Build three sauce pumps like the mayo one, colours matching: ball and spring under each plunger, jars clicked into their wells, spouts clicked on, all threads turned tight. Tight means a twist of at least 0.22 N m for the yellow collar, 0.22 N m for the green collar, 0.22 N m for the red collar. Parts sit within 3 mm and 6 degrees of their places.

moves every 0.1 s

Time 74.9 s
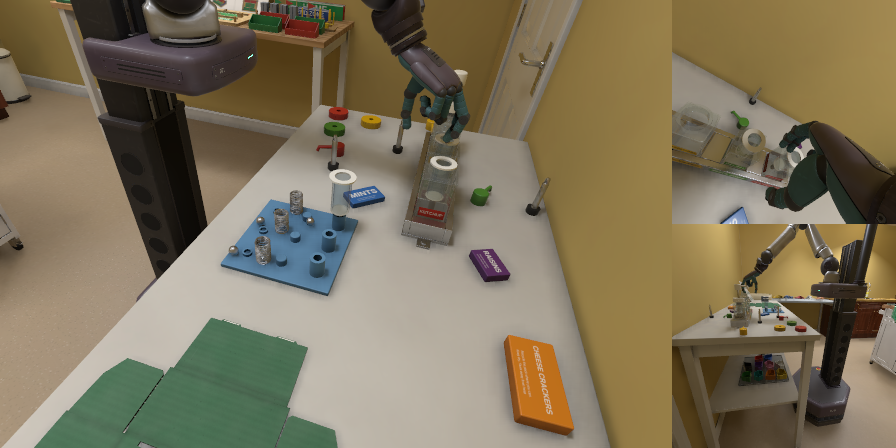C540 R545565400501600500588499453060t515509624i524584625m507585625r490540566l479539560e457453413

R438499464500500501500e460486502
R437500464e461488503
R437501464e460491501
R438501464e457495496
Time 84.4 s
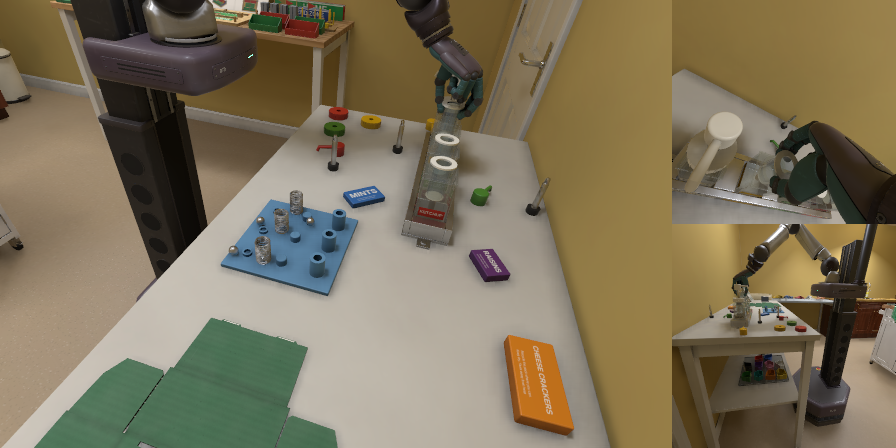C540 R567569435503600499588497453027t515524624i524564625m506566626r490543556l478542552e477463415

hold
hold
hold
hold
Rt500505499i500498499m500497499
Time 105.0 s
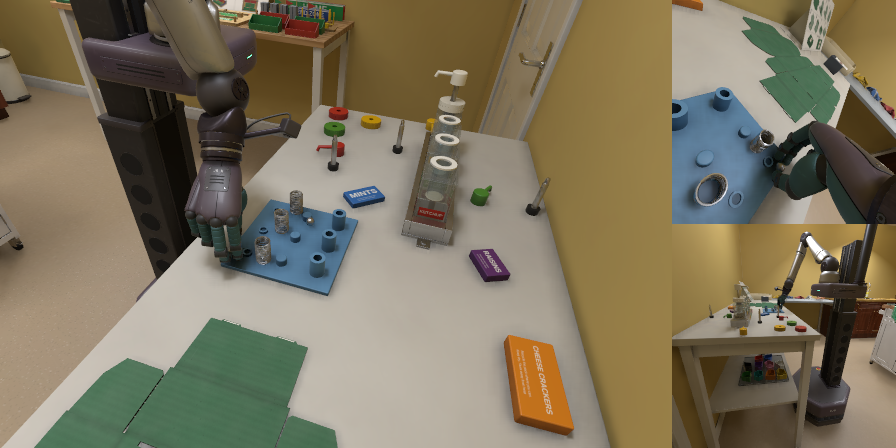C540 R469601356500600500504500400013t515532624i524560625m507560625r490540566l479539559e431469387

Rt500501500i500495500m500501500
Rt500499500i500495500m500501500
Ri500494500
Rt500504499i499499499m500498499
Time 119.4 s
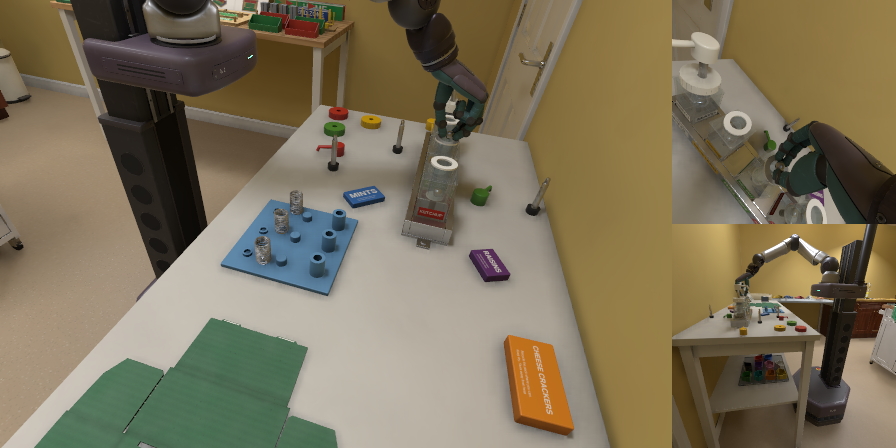C540 R561569410501600500600499504010t515534625i523560625m506559626r490542559l478541553e456477387

Rt500501500m500499500
Rt500499500i500501500m500501500
Rt500497500i500504500m500503500
Rt500495499i500506500m500505499
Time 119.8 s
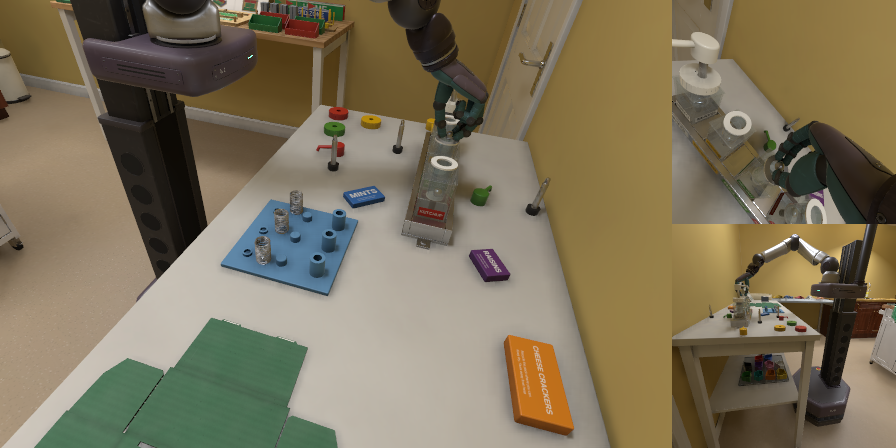C540 R561569410501600500600499504013t515533625i523561625m506560626r490542559l478541553e456477387

Rt500487499i500513500m500514499r500499503l500500502
Rt500489500i500509501m500512500r500499505l500500503
Rm500508500l501498505
Ri500502500r500499504l501498503
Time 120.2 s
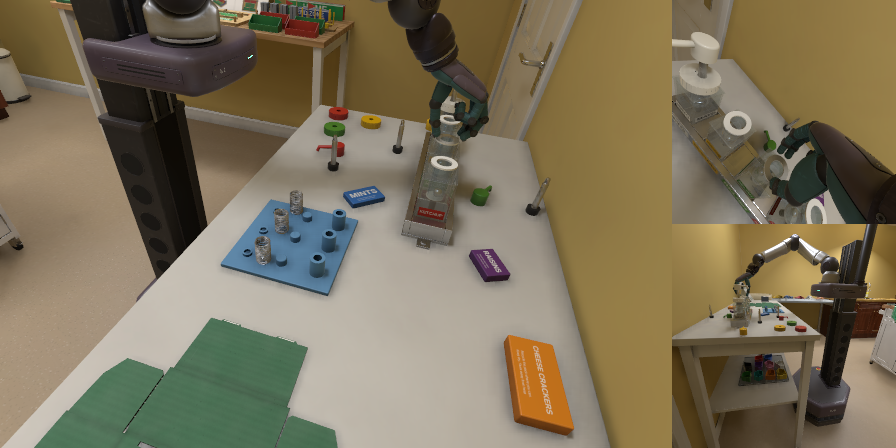C540 R561569410501600500600499504035t515522624i523572625m506572626r490541562l478541556e456477387

Rr500500502l501499503
R498498500r500500502
R496491499
R491484496500502500500
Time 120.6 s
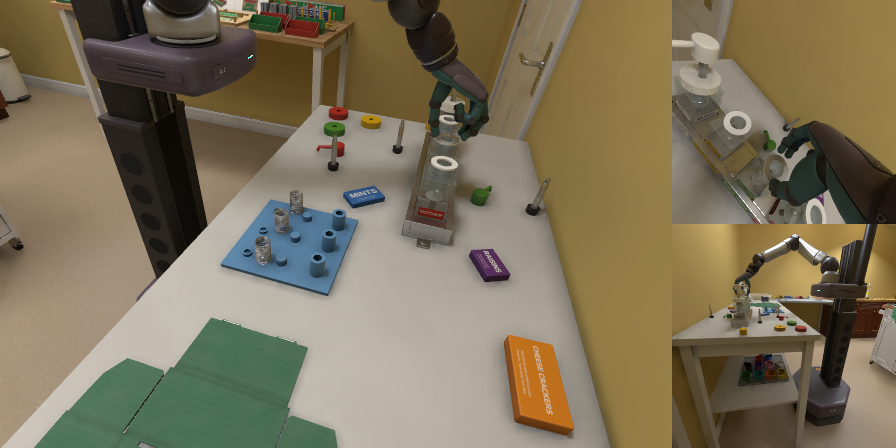C540 R561569410501600500600499504038t515520625i523573625m506573625r490540566l479539559e456477387

R477483486500504500500
R462487476500507500500e464482501
R449494468500509500500e454481502
R441499464500511500500e450482504
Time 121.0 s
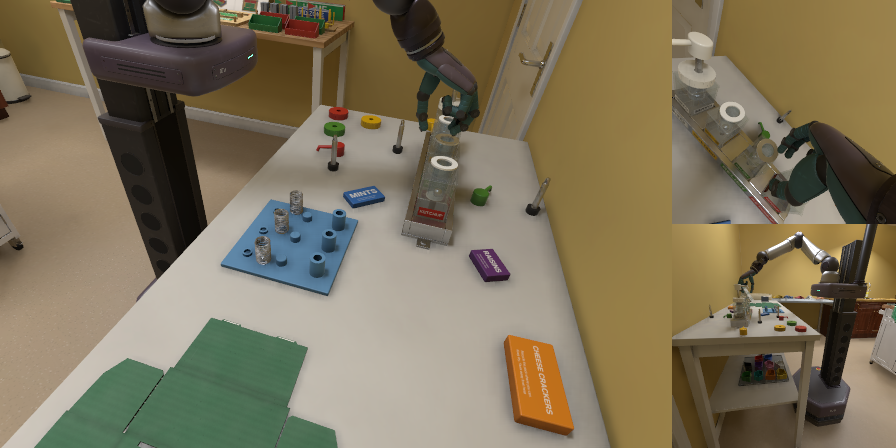C540 R553564405501600500600499499038t515520625i523573625m506573625r490540566l479539560e446472387

R438504462500511501500e450484505
R437507461500512501500e451486507
R438511461500511501500e454489507
R438514462500511500500e457492508
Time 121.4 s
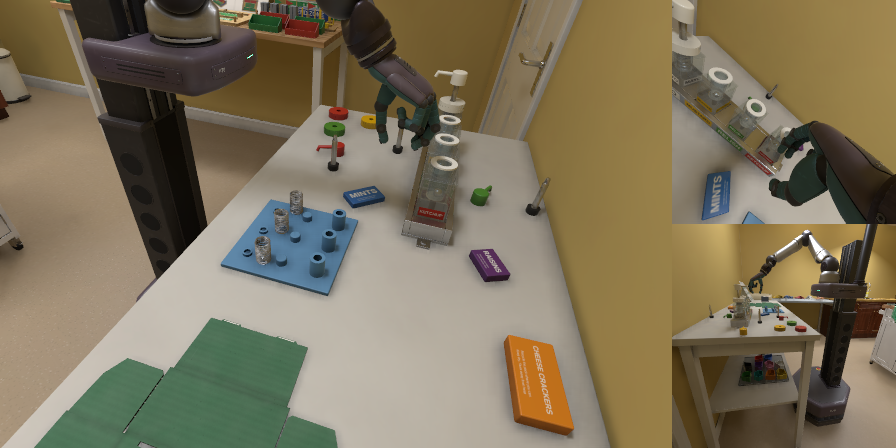C540 R532566390500600500599500485038t515520625i523573625m506573625r490540566l479539560e430467388

R439516462500511500500e459495508
R439517462500511500500e461497507
R439517462500511500500e461500507
R438518463500511501500e461503506
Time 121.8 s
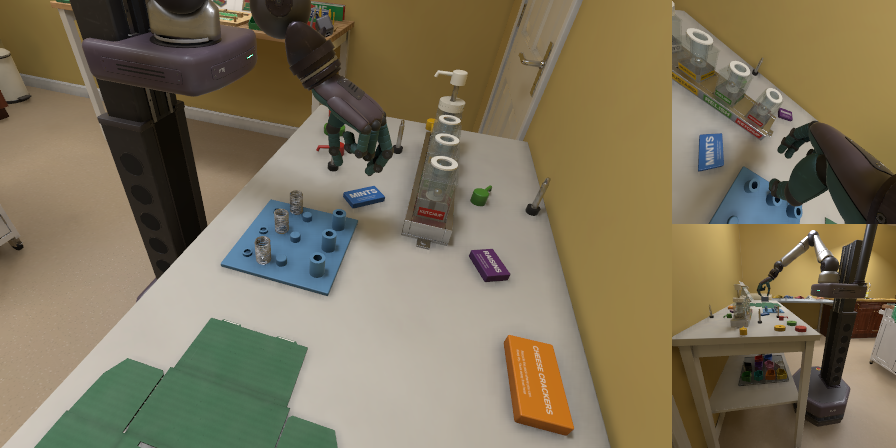C540 R515571378501600500597500474038t515520625i523573625m506573625r490540566l479539560e416465390

R438518463500511501500e460507505
R439518463500512501500e459511504
R440517463499511500500
R443517464499511500500
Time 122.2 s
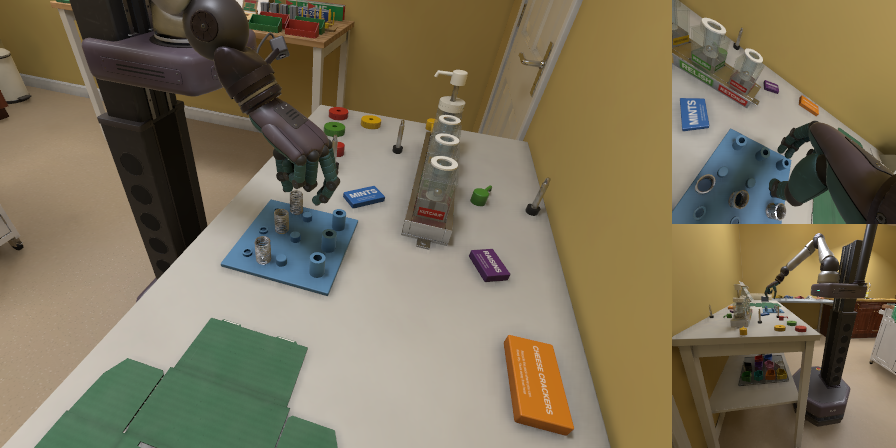C540 R494577363500600500592500461038t515520625i523573625m506573625r490540566l479539560e403468391

R454521472500508500500
R468524481500506500500
R483522490
R493516496
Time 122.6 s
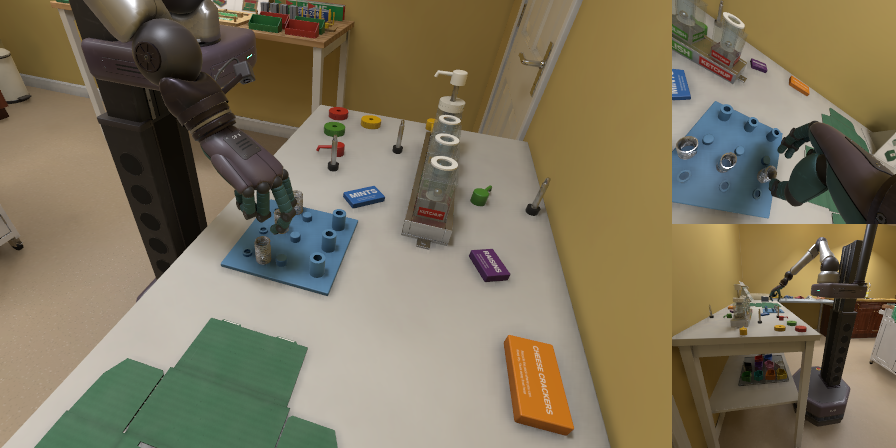C540 R482585355500600500589500454038t515520625i523573625m506573625r490540566l479539560e397472390

R498509499
hold
R500501501
hold
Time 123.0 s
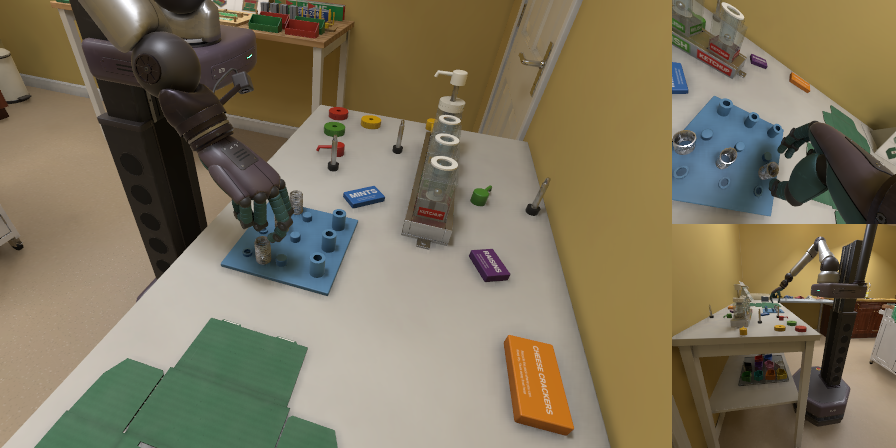C540 R481587355500600500588500453038t515520625i523573625m506573625r490540566l479539560e400472390

hold
hold
R500505500
R500511500e529490497
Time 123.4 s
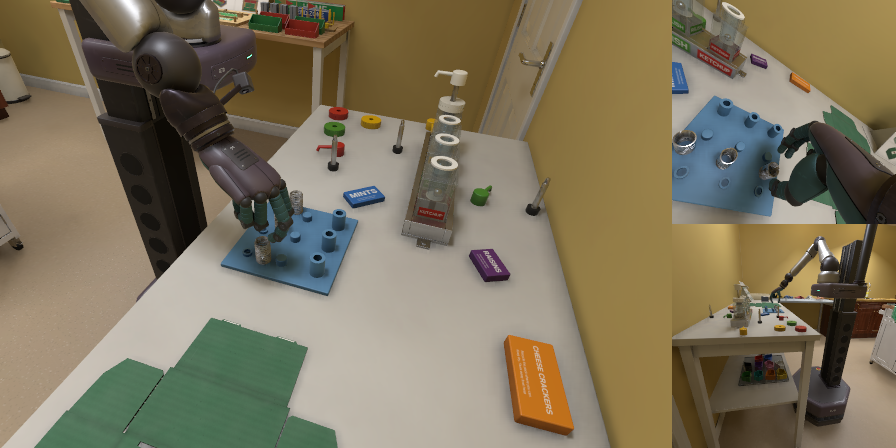C540 R481587355500600500588500453038t515520625i523573625m506573625r490540566l479539560e401471390

R500517500500500501500e554481497
R501519500e560482497
R500515500e548489498
R500510499499500500500e529496498
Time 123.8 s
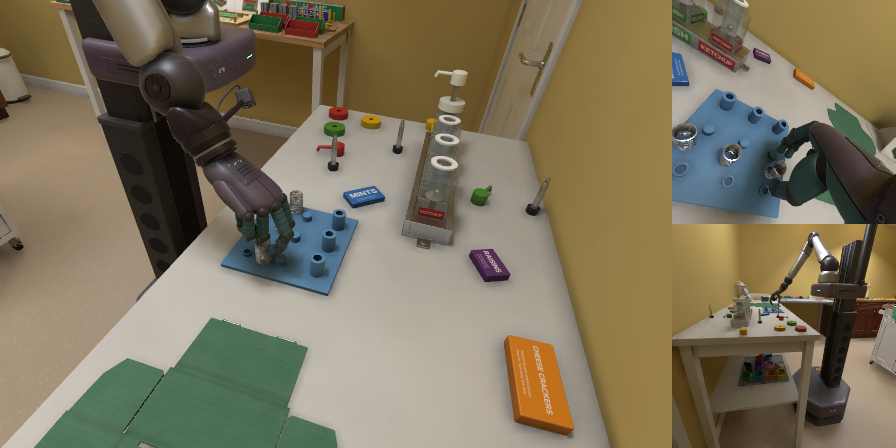C540 R482593355499600500589501453038t515520625i523573625m506573625r490540566l479539560e417467389

R499505499
R499502500
hold
hold
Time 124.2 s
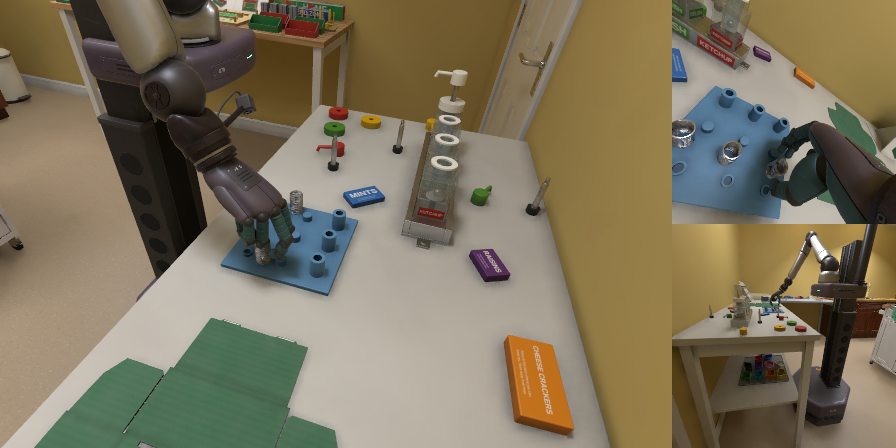C540 R482595354500600500589500454038t515520625i523573625m506573625r490540566l479539560e420466389

hold
hold
hold
R500500502
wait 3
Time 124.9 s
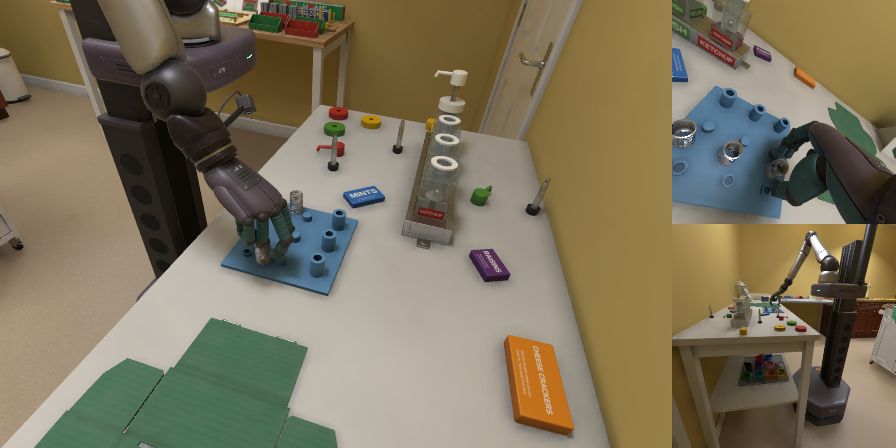C540 R482595354500600500588500453038t515520625i523573625m506573625r490540566l479539560e421466389

hold
Rt500506500i500496500m500495500
hold
Rt500506500m500495500
Rt500505500i500496501m500495500
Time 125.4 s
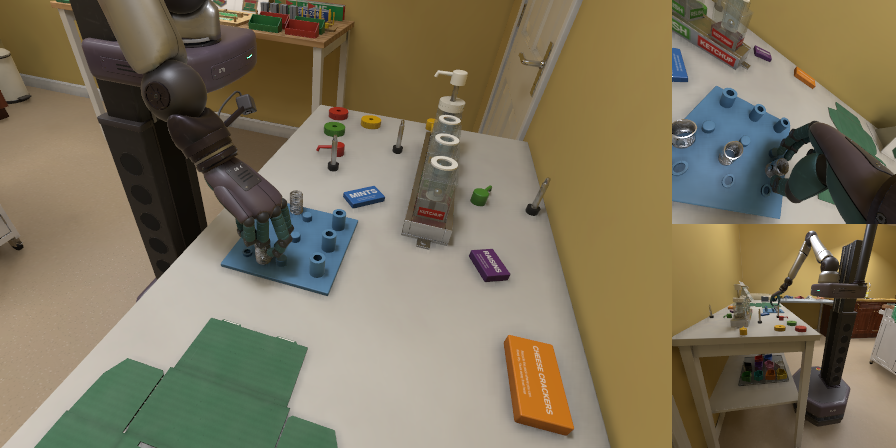C540 R482595355500600500589500453028t515526625i523569625m506568625r490540566l479539560e421466389

Rt500505500m500495500
Rt500505500i500495500m500495500
Rt500505500i500493500m500494500
Rt500500499i500493499m500500499
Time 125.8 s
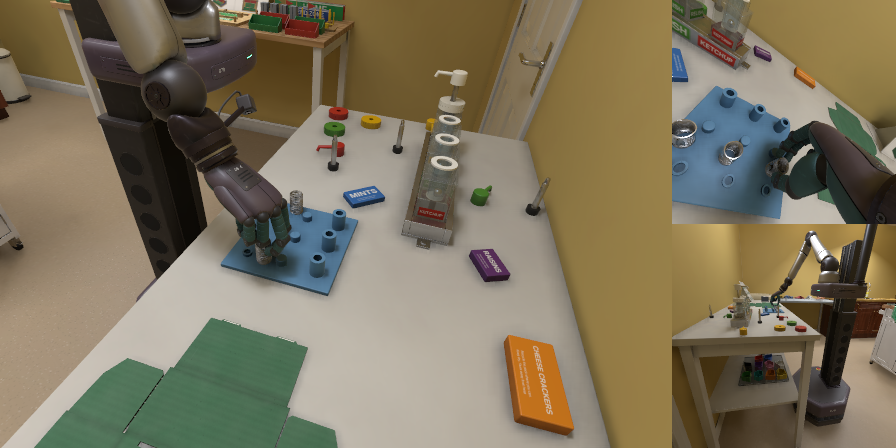C540 R482595355500600500589500453020t515529625i523565626m506565626r490540566l479539560e421466389

Rt500499499i500494499m500500499
Rt500507498i500498499m500496498
Rt501512498i500498499m500494499r500500498l500500498
Rt501509499i500499500m500496500r500500497
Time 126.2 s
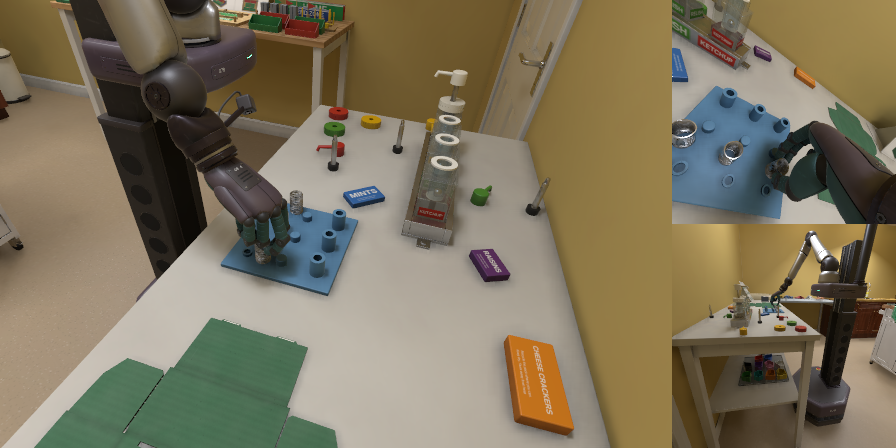C540 R482595355500600500589500453018t515529624i524562625m507563625r490541566l479539559e421466389

R501494501m500496499l500500497
R502486502i499497499r500500497
R510476505t501508498r500500497l501501498
R523467510m499495498l501501498
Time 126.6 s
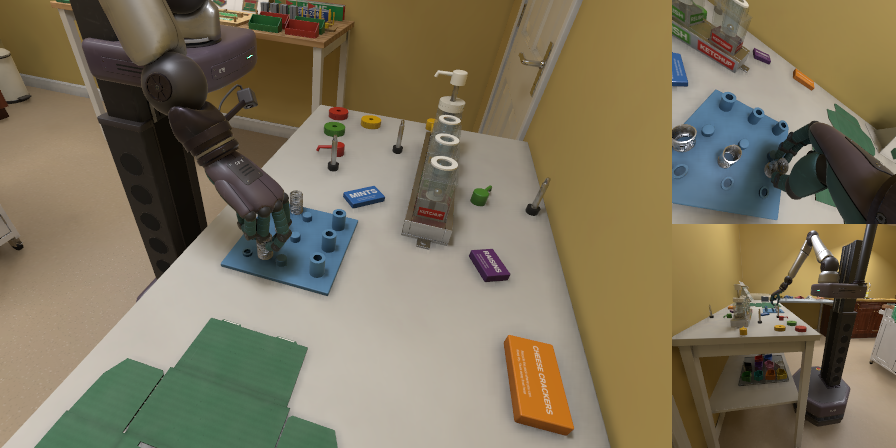C540 R483592355499600500589500453018t515530625i524562626m507563626r490540562l479539556e418465390

R539464517r500501498
R552465522l500501498
R560467525m500495498r500501498
R563468526
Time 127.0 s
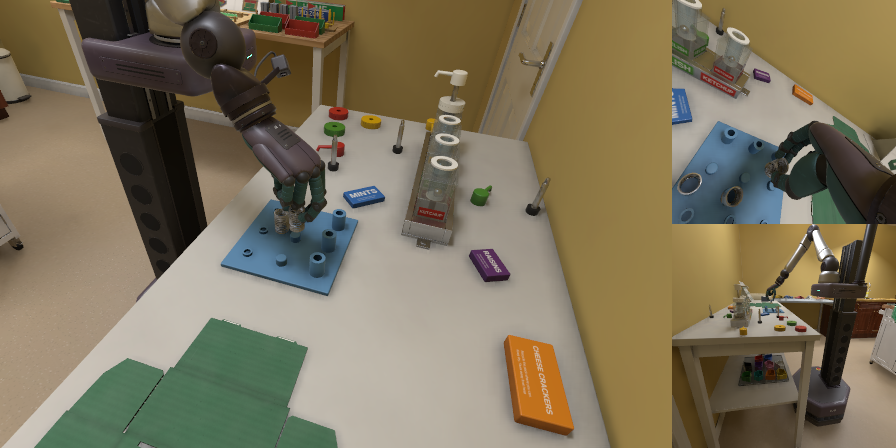C540 R497581361499600500589500454018t515530625i524562626m506563626r490541560l479541554e425458397

R563468526
R563468527
R563469527t500509498i500496499
R563469527e525496509
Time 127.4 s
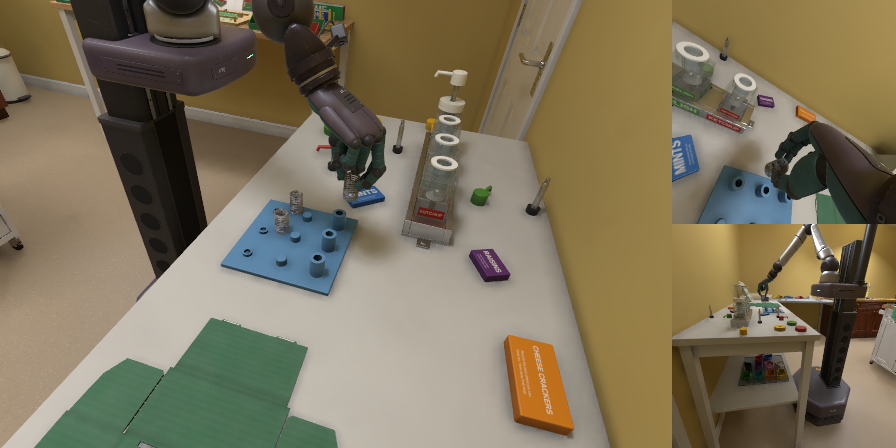C540 R514572369499600500588500453018t515530625i524562626m506563626r490541559l478541553e437453403

R563469527e523499506
R562469526m500494498r500501499l500500499e524501504
R562470526
R563472527
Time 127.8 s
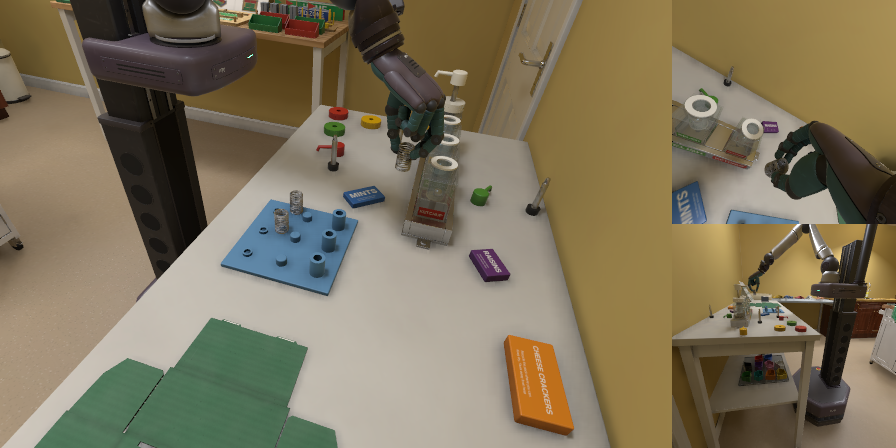C540 R537561379499600500588500453017t515530625i524562626m506563626r490542558l478541553e445453405

R556482524r500500499
R543496519
R526507512
R513511506
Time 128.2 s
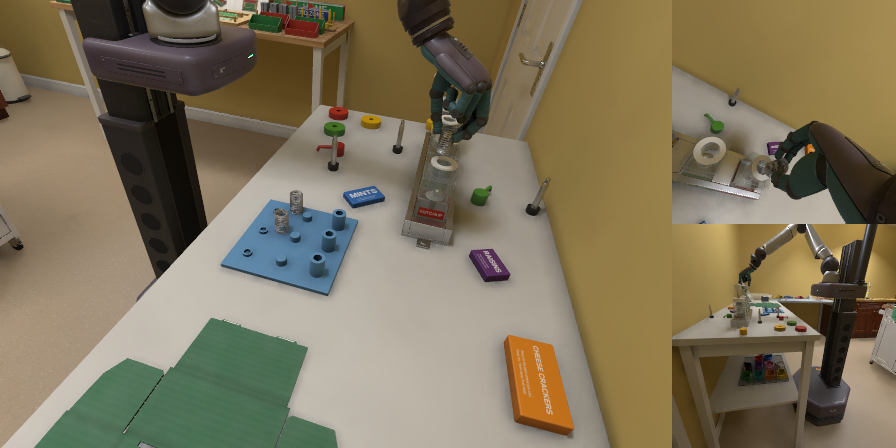C540 R552558386499600500589501453017t515530625i524562625m506563626r490542558l478541552e455456406

R504510502
R500506501500500499500
hold
hold
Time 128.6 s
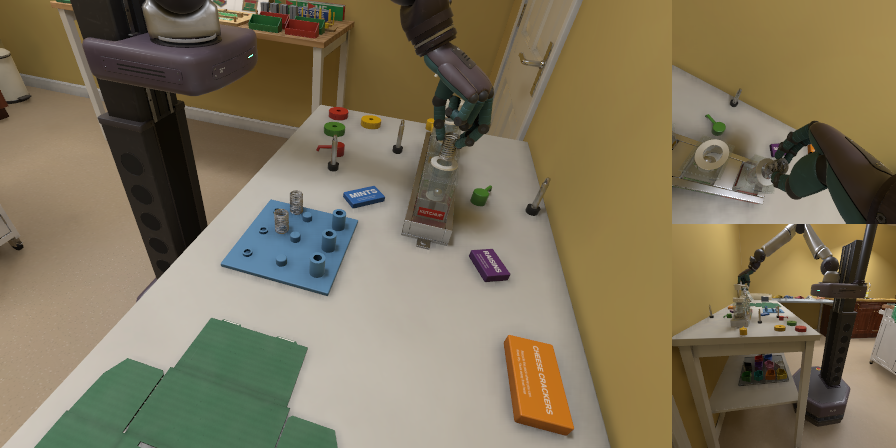C540 R554561387500600500589500454017t515530625i524562625m506563626r490542558l478541552e457457407

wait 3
R499499499
hold
R498499499
hold
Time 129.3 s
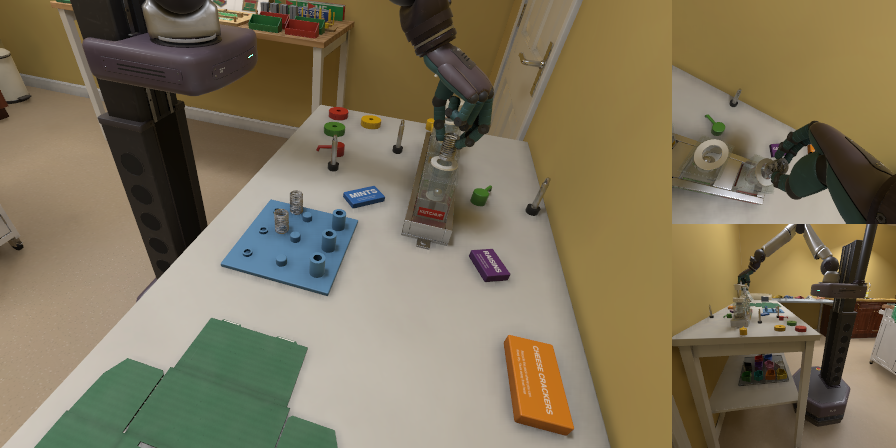C540 R554561387500600500589500454017t515530625i524562625m506563626r490542558l478541552e457457407

hold
hold
R502502500501500506500
R504504501502500512500
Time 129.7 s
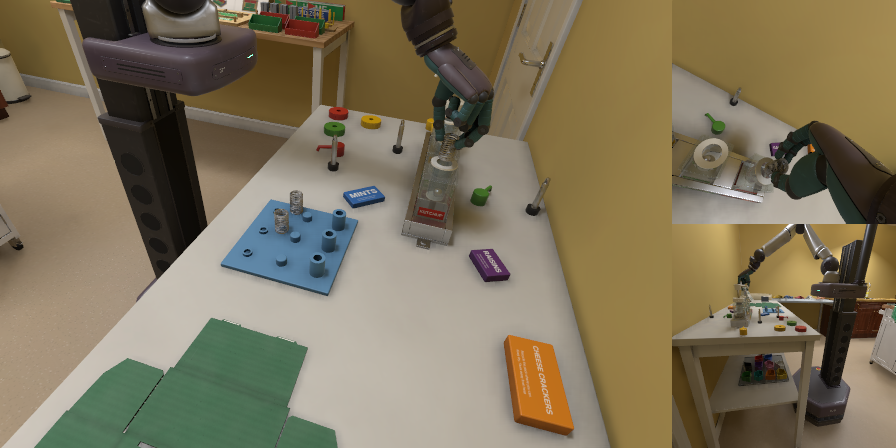C540 R554561386497600500588503453017t515530625i524562625m506563626r490542558l478541552e457457406

R506506501503500516500
R506507501504500517500
R504505501503500512500
hold
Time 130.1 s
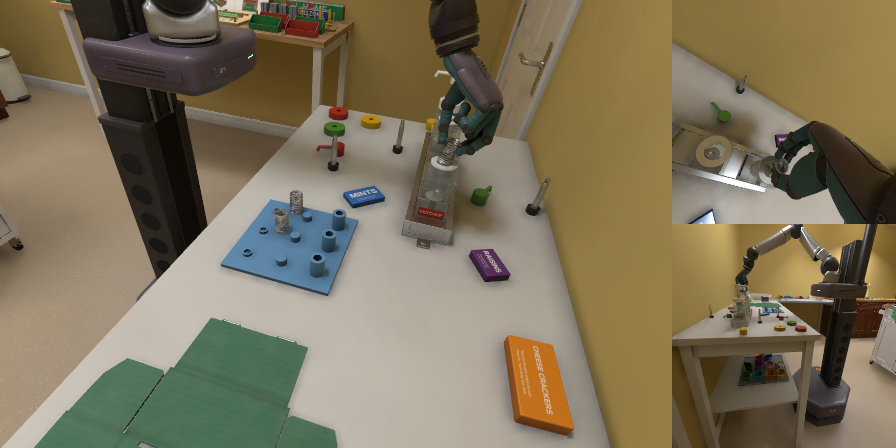C540 R555563387481598503587519454017t515530625i524562625m506563626r490542558l478541552e462463402

R502500501500500503500e504507496
R502499500
R502500500
R501500500
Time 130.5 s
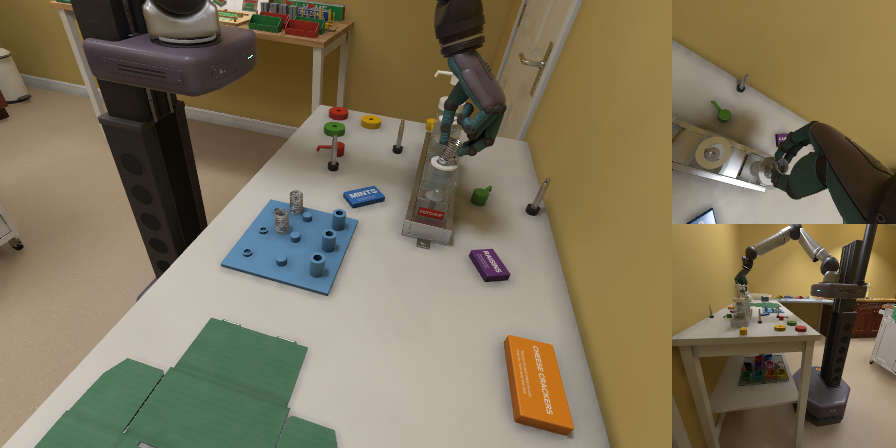C540 R556563387479598503586520454017t515530625i524562625m506563626r490542558l478541552e463465401

R500501501
R499502501500500499500
R496503501499500494500
R493503501498500488500
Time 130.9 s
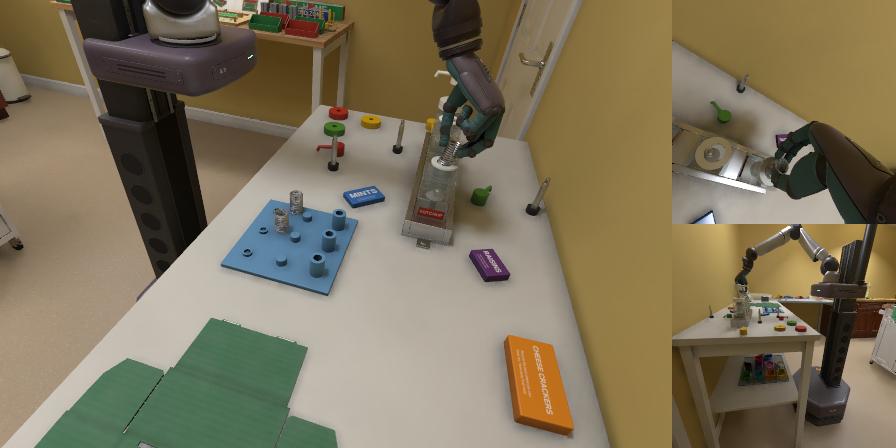C540 R556564387482598502587517453017t515530625i524562625m506563626r490542558l478541552e463465401

R490502501497500484500
R489503502497500483500
R492507503498499487500
R495511503
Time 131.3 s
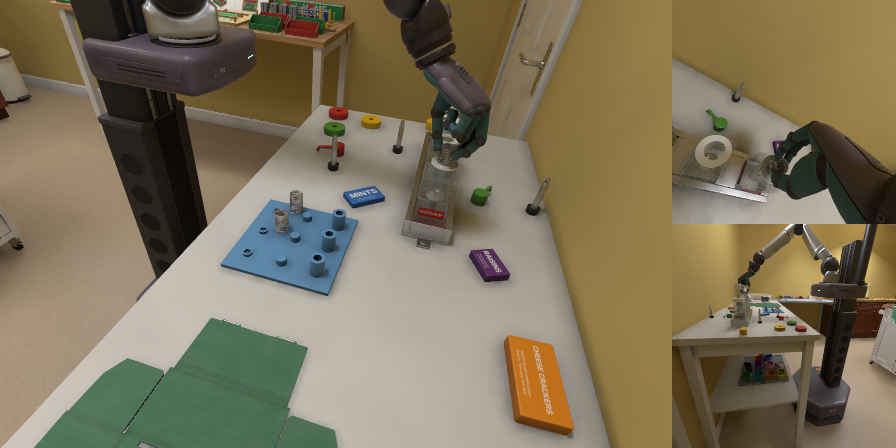C540 R554566387499600500589501453017t515530625i524562625m506563626r490542558l478541552e460459406

R497510501
R498506500
hold
hold
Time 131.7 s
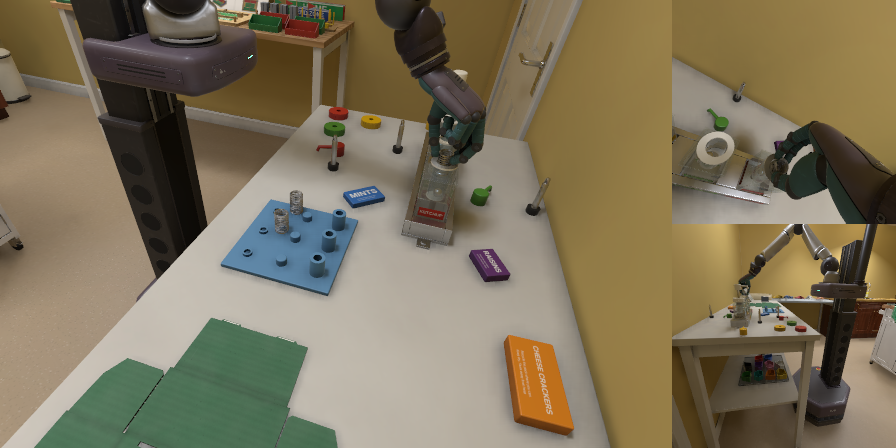C540 R554568387500600500589500454017t515530625i524562625m506563626r490542558l478541552e461459407

hold
Rt500507498i499497499m500496498
R499497500t500502500i500499500m500498500
R499490500t500499500i500501500m500501500
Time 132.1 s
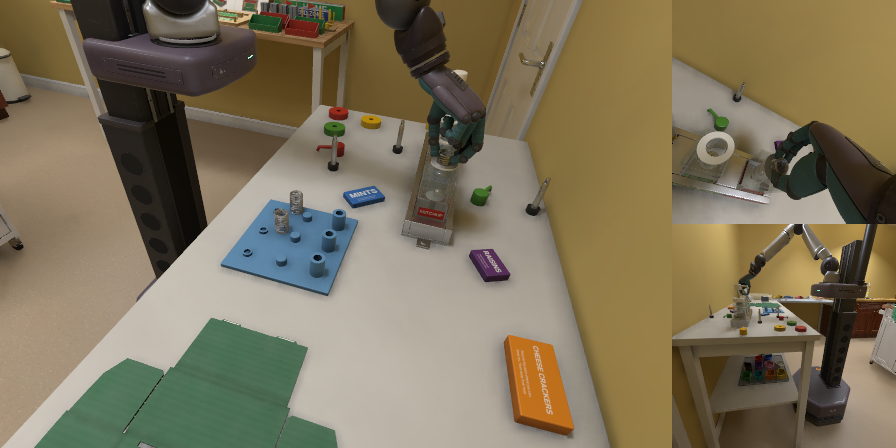C540 R554568387500600500589500454019t515529625i524562626m506563626r490542558l478541552e461459407

R497483500t500497500i500504500m500503500
R489477499t500495500i500506500m500505500
R477477497t500491499i500510500m500510499r500498503l501499502
R461488494t500493500m500508500r500497504l501498503e469485503
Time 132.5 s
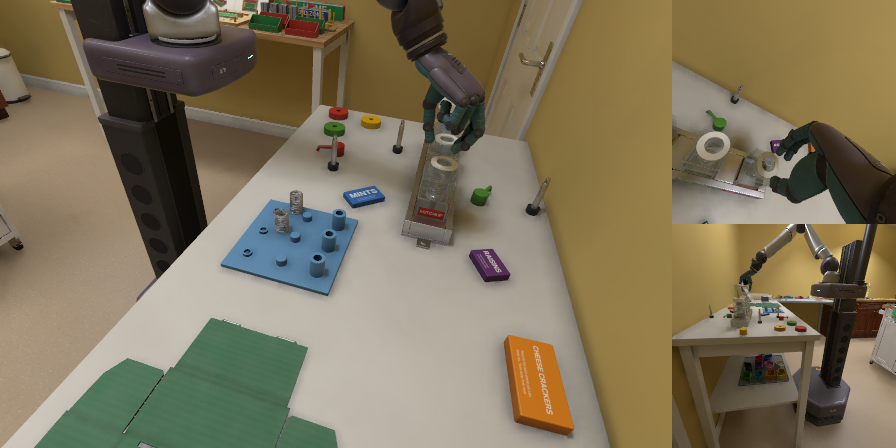C540 R550562386500600500589500454033t515522625i524570626m506571625r490541559l479540553e456456407

R448503492t500496500m500504500r500499506l501497503e470485506
R440514491r500500504l500499504e474486509
R436520490t500501500r500501503e479487512
R435521491r500500502l500501503e488486517
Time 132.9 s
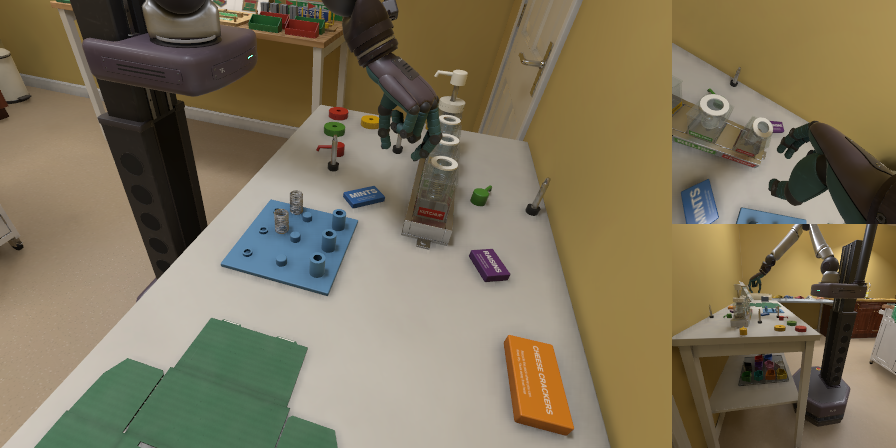C540 R531566382500600500589500454038t515520625i524573626m506573626r490540564l478539558e447451410

R435522491r500500502e502486525
R435522491e512487528
R435521491
R435521491
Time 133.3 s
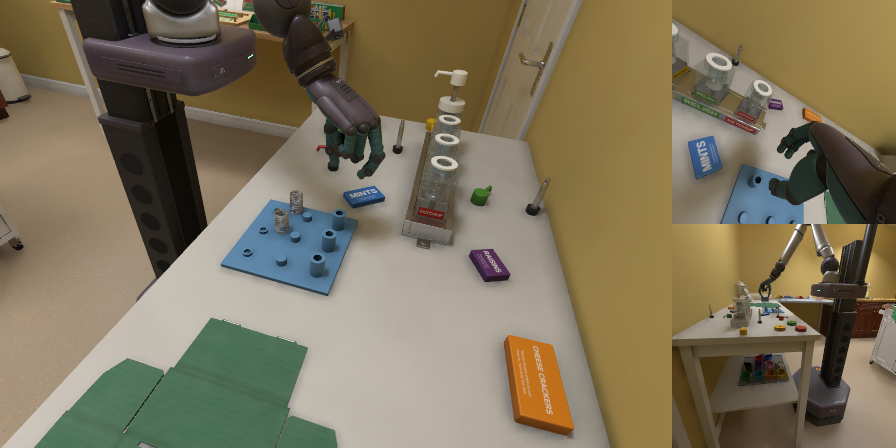C540 R511573378500600500589500454037t515521625i524573626m506573626r490540566l479539559e448447417

R435520490500501500500
R436521490
R441521491
R455523494
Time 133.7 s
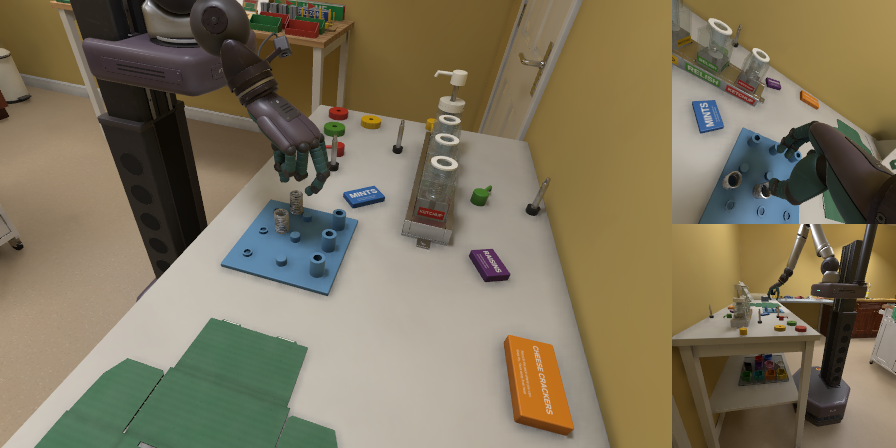C540 R491580374500600500588500453037t515521625i524573626m506573626r490540566l479539559e447448415

R472524496
R486522498
R494517499
hold
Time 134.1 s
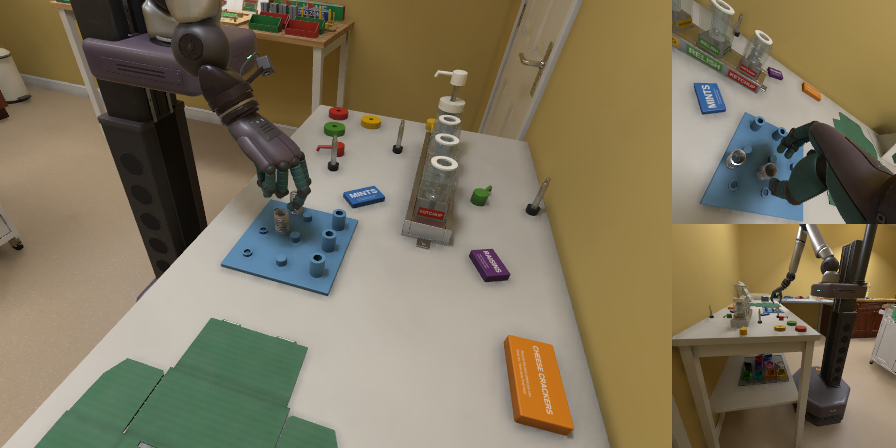C540 R486586373500600500588500453037t515521625i524573626m506573626r490540566l479539559e448451409

R499504501
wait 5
R500500501
hold
hold
hold
